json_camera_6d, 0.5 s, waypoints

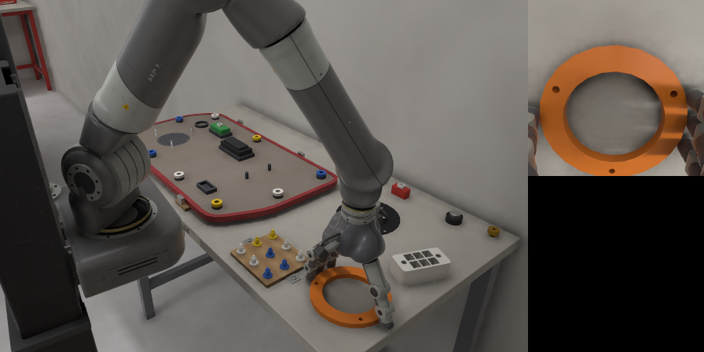R 170 223 899, 1 87 49, -59 -39 71, 152, tips 0 -94 175, 30 82 178, 0 89 178, -30 85 178. Base. Camera 1516, -2 -87 -48
{"arm": {"position": [0.170, 0.223, 0.899], "rotation": [-0.809, 0.297, -0.507, -0.587, -0.393, 0.708], "gripper": 0.152, "thumb": [0.000, -0.094, 0.175], "index": [0.030, 0.082, 0.178], "middle": [0.000, 0.089, 0.178], "ring": [-0.030, 0.085, 0.178]}, "base": [0.000, 0.000, 0.000]}

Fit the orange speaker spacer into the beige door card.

{"arm": {"position": [0.170, 0.216, 0.896], "rotation": [-0.809, 0.297, -0.507, -0.587, -0.392, 0.708], "gripper": 0.142, "thumb": [0.000, -0.071, 0.183], "index": [0.030, 0.071, 0.182], "middle": [0.000, 0.077, 0.183], "ring": [-0.030, 0.071, 0.182]}, "base": [0.000, 0.000, -0.001]}
